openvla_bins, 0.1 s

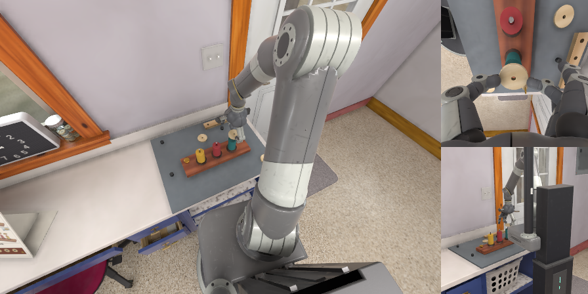R 71 -71 895, -1 55 84, -35 -78 51, 49, tips 0 -38 161, 30 95 176, 0 34 160, -30 95 176. Base. Head -15 56. Camera 1662, 0 -57 -83

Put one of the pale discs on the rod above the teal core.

127 129 129 128 128 128 56 128 128 128 128 128 128 128 128 128 128 128 128 128 128 128 128 128
